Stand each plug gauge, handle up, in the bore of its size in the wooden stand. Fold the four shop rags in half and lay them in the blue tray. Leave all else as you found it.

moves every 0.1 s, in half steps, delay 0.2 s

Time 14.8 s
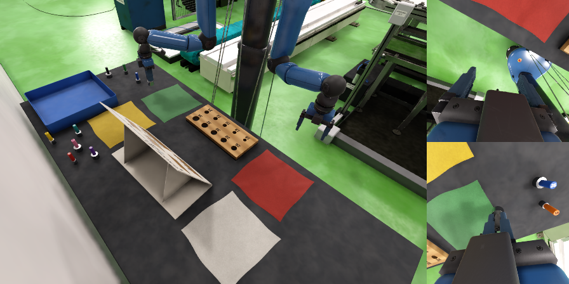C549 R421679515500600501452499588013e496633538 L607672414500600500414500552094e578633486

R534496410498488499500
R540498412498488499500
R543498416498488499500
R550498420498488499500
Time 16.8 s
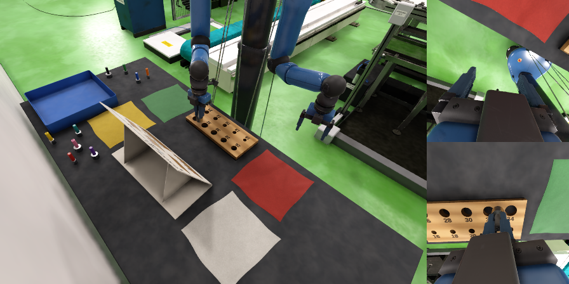C549 R492680447499600501420499561013e489632526 L607672414500600500414500552094e578633486

hold
hold
hold
R500500500
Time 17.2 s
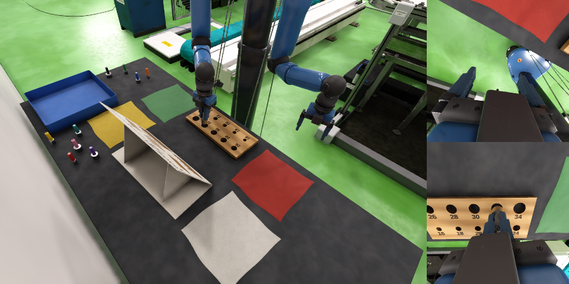C549 R496680445499600500419500559013e490632524 L607672414500600500414500552094e578633486

R501504498
R503508499
R503508499
R502508501
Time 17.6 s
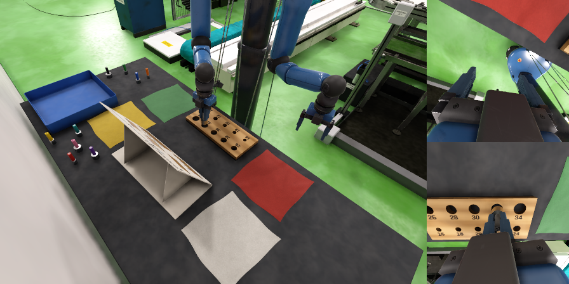C549 R496681445500600500419500559013e490632524 L607672414500600500414500552094e578633486

R502510501
R500510500
R500508500
R500506500
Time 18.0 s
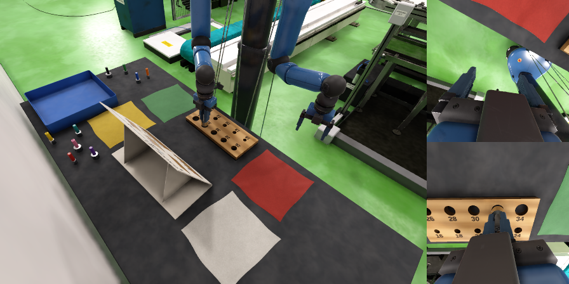C549 R496683445500600500419500559013e490632524 L607672414500600500414500552094e578633486

R500506500
R500506500
R500506500
R500508500
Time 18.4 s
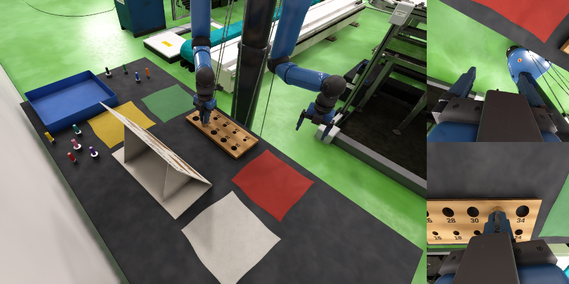C549 R496685444500600500419500559013e490632524 L607672414500600500414500552094e578633486

R500508500
R500510500
R500510500
R500506500
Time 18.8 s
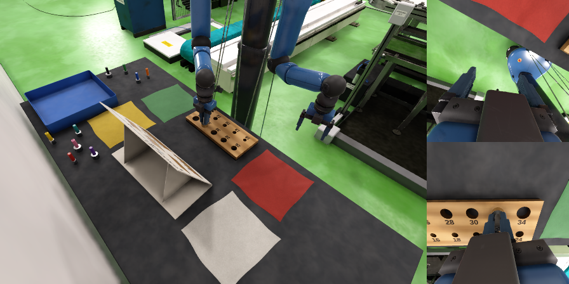C549 R496687444500600500419500559013e490632524 L607672414500600500414500552094e578633486

R500504500
R499504502
R499506502
R500498500
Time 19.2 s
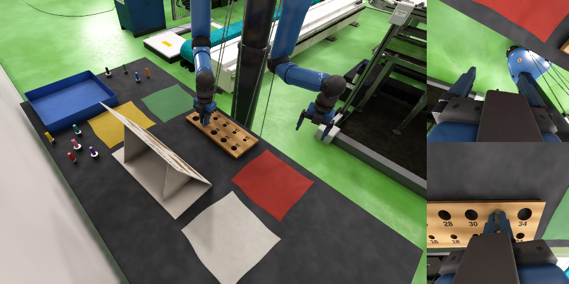C549 R496689444500600500419500559013e490632524 L607672414500600500414500552094e578633486

hold
hold
hold
hold
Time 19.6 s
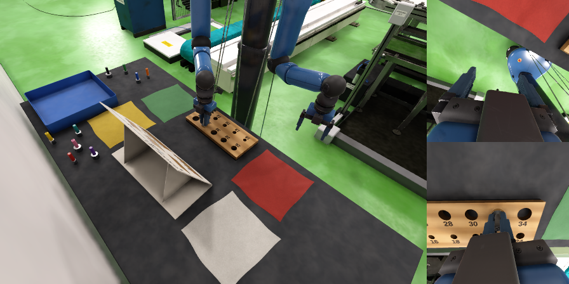C549 R496689444500600500419500559013e490632524 L607672414500600500414500552094e578633486

hold
R500500500500500500524
hold
hold
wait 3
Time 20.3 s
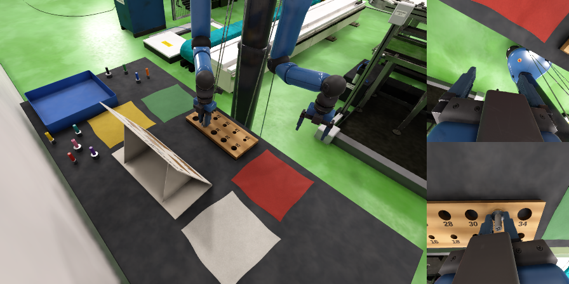C549 R496689444500600500419500559033e490632524 L607672414500600500414500552094e578633486

R499498502
R499486502
R500470500
R500452500
R502444501
